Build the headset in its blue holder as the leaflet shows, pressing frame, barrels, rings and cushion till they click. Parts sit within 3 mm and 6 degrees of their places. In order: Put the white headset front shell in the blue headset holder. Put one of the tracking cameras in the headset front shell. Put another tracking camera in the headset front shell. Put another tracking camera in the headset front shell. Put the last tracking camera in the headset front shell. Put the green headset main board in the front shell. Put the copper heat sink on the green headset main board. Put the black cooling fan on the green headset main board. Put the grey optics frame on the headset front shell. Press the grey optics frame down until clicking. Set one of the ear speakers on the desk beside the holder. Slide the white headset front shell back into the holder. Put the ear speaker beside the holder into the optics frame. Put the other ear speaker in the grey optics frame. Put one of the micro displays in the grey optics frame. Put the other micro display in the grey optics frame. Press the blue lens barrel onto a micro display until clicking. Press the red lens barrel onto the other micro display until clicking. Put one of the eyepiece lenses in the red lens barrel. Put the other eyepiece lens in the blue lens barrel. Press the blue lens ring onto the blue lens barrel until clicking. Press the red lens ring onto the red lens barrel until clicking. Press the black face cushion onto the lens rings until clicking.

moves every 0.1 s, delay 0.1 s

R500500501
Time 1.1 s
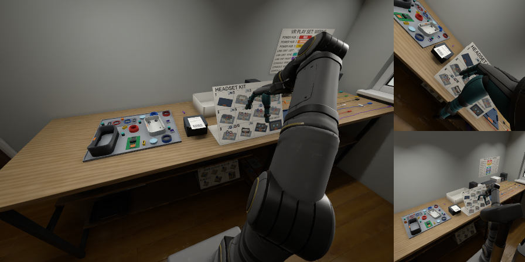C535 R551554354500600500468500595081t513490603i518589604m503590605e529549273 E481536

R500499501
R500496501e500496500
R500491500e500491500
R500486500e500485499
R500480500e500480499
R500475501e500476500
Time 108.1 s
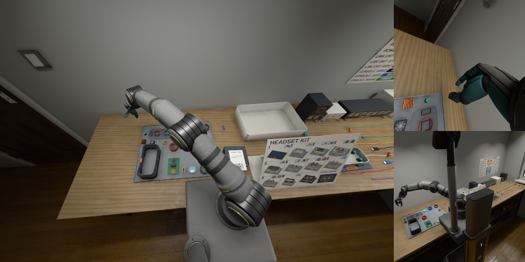C554 R415636375499600501423499563011t513523605i513556605m505536562e492577305 E495555

R500521501t500497500i500502500
R501543502
R501562502
R500569502
R500571502
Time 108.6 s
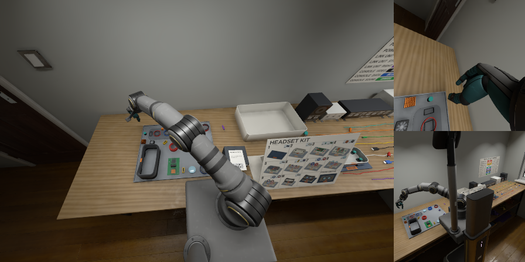C554 R415647375500600500423500563015t513520605i513558605m505536562e491581307 E495555

R500570502
R501560502
R501547501
R501531501
R501518501
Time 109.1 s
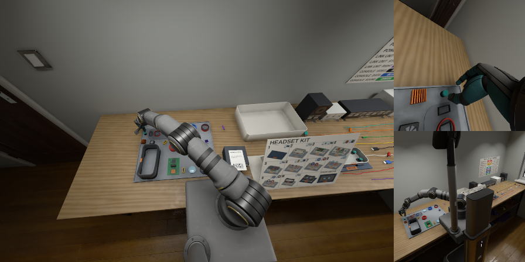C554 R414672376500600500423500563015t513520605i513558605m505536562e489595310 E495555

R501509501
hold
hold
hold
hold
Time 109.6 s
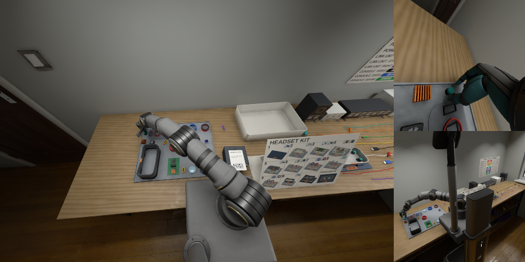C554 R414677376499600501423499563015t513520605i513558605m505536562e488598311 E495555

R501507499
R500514499499499499500
R500514499
hold
R501503500500500500500
hold
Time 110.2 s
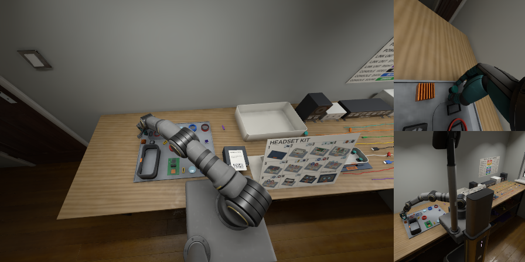C554 R414681376501600500422501563015t513520605i513558605m505536562e488602311 E495555

hold
hold
Rt500507500i500495500
hold
R501500500i500495500
Rt500505500i500495500
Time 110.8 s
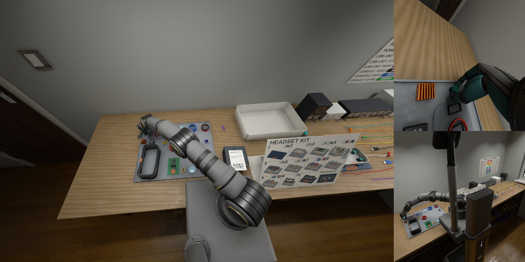C554 R414681376500600500422500563008t513525605i513554605m505536562e488602311 E495555

Rt500505500i500495500
Rt500501499i500498499
Rt500506498i501494498m500500499
Rt501511496i502489496m500500497
Rt501514495i502487495
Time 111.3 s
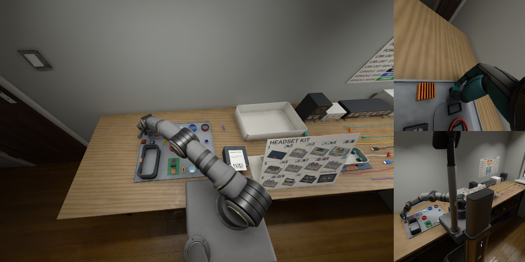C554 R414681376500600500422500563004t513527605i513552605m505537562e488602311 E495555

Rm500500497
Rt501511497i502489497m500500497
Rt500507498i501493498
Rt500505499i500495499m500500497
Ri500494498
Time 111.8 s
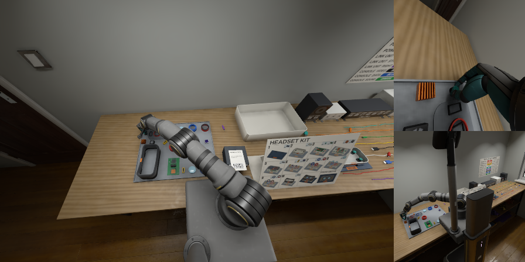C554 R414681376500600500422500563003t513528604i513551605m505537557e488602311 E495555

Rm500500498
Rt501506498
hold
hold
hold
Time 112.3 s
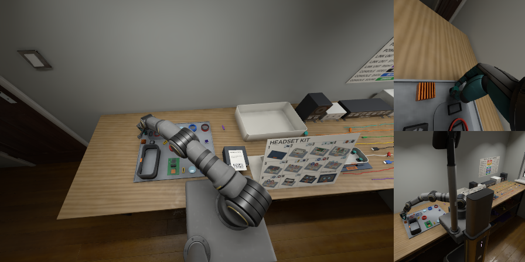C554 R414681376500600500422500563004t513527604i513551605m505537555e488602311 E495555

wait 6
R501492500
R501484500
R501471500
R501463500
R501468500
